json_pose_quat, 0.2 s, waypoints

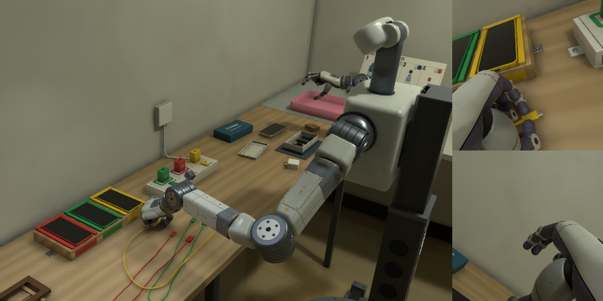R 457 -521 222, 70 11 -70, 69 10 71, 69, tips 15 5 124, 23 88 126, 6 89 125, -10 40 66, -22 40 59. L 570 407 -5, 9 -30 -95, -98 -18 -4, 1, tips 18 -35 105, 18 -57 108, 6 -44 71, -10 -40 63, -21 -39 57. Base. Camera -246 1421 894, 45 -78 -44, -85 -52 5
{"right": {"position": [0.457, -0.521, 0.222], "rotation": [0.250, 0.602, 0.699, 0.294], "gripper": 0.069, "thumb": [0.015, 0.005, 0.124], "index": [0.023, 0.088, 0.126], "middle": [0.006, 0.089, 0.125], "ring": [-0.010, 0.040, 0.066], "little": [-0.022, 0.040, 0.059]}, "left": {"position": [0.570, 0.407, -0.005], "rotation": [0.085, 0.758, -0.633, 0.133], "gripper": 0.001, "thumb": [0.018, -0.035, 0.105], "index": [0.018, -0.057, 0.108], "middle": [0.006, -0.044, 0.071], "ring": [-0.010, -0.040, 0.063], "little": [-0.021, -0.039, 0.057]}, "base": [0.000, 0.000, 0.000]}

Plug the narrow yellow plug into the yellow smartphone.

{"right": {"position": [0.458, -0.521, 0.221], "rotation": [0.250, 0.602, 0.699, 0.293], "gripper": 0.068, "thumb": [0.014, 0.005, 0.124], "little": [-0.021, 0.040, 0.060]}, "left": {"position": [0.569, 0.407, -0.006], "rotation": [0.087, 0.759, -0.632, 0.130], "gripper": 0.000, "thumb": [0.017, -0.037, 0.105], "index": [0.019, -0.053, 0.107], "middle": [0.006, -0.044, 0.070], "ring": [-0.010, -0.041, 0.062]}}
